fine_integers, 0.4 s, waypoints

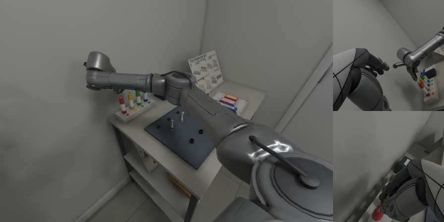R 838 -174 190, 22 8 -97, 46 -89 3, 3, tips 17 39 134, 27 56 135, 8 61 135, -12 47 60. L 561 226 369, 42 -51 -75, -44 61 -66, 104, tips 9 10 133, 25 -112 135, 6 -113 135, -11 -113 131. Base. Head -32 37. Camera 130 -45 556, 67 -42 -61, -53 -85 0
83784,-17387,18968,-30029,-7318,-3669,286,1675,3945,13384,2716,5622,13462,825,6080,13547,-1153,4712,6003,56119,22639,36908,-8538,25870,-9569,10370,875,1003,13305,2488,-11241,13486,646,-11264,13530,-1137,-11324,13130,0,0,0,-5602,6470

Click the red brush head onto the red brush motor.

83802,-17694,18870,-30025,-7321,-3663,0,1375,5245,12984,2416,5022,13262,570,4963,12924,-1157,4719,6005,56115,22634,36909,-8535,25874,-9554,10370,877,992,13309,2490,-11246,13485,646,-11257,13531,-1139,-11328,13127,1,1,2,-5591,6469
